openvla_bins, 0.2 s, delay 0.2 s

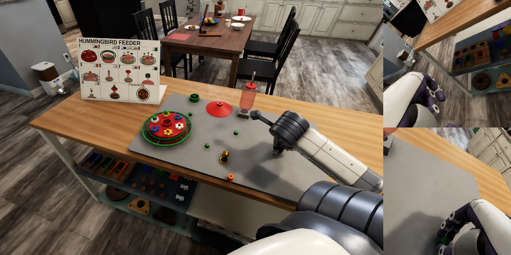R 314 85 653, 0 72 69, 72 -48 50, 9, tips 15 35 124, 24 58 125, 7 61 125, -9 40 62, -21 39 56. L -503 292 374, -1 66 75, 14 74 -65, 23, tips 17 -20 106, 16 -73 108, 6 -44 74, -10 -40 66, -21 -39 59. Base. Head -33 44. Camera 546, 0 -72 -69

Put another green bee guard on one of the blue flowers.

92 108 130 128 106 107 0 128 128 128 128 128 128 128 128 128 128 128 128 128 128 127 128 128 128 128 128 128 62 128 128 128 128 128 128 128 128 128 128 128 128 128 128 128 128 128 128 128 128
